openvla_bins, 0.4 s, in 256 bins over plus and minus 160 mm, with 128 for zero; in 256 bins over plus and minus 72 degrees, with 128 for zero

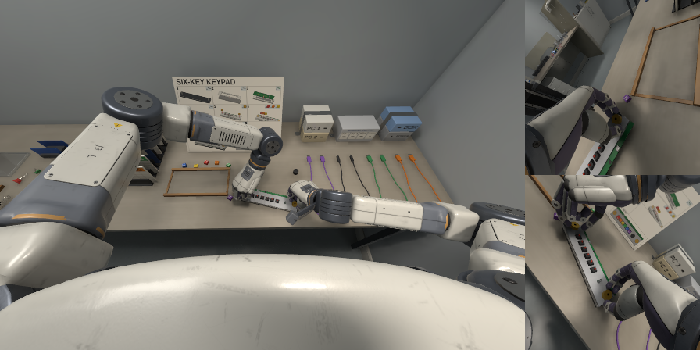R 119 99 628, 0 53 85, -38 -78 49, 21, tips 14 28 124, 24 64 125, 6 62 124, -10 43 56, -22 42 51. L -65 59 652, 0 53 85, 69 -62 38, 22, tips 15 -28 125, 24 -65 125, 6 -65 125, -10 -41 65, -22 -40 59. Base. Head 0 58. Camera 628, 0 -53 -85

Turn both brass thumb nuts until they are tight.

129 126 125 128 96 76 57 129 129 129 128 129 128 128 129 129 128 127 131 128 127 131 128 129 129 128 90 68 57 128 128 128 128 128 128 128 128 128 128 128 128 128 129 128 128 128 128 128 128
